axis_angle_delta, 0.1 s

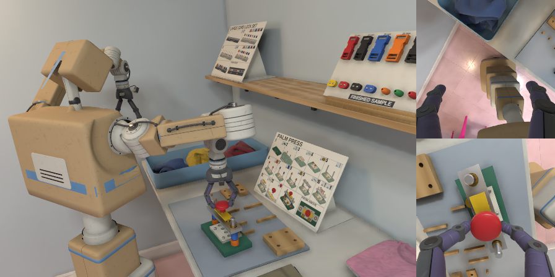R 243 -399 914, 0 0 -100, -58 82 0, 43, tips 0 -29 146, 0 30 146. L 377 159 1160, 0 0 -100, 0 -100 0, 126, tips 0 75 146, 0 -74 147. Base. Camera -624 -977 1497, 78 55 -30, 54 -83 -10

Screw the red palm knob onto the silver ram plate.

right position: 0.0 0.0 -0.1; rotation: 0.00 0.00 -1.00 29.0; gripper: 2.8; thumb: 0.0 1.6 -0.5; index: 0.0 -2.4 -0.8
left position: 0.0 0.0 0.0
base: 0.0 0.0 0.0
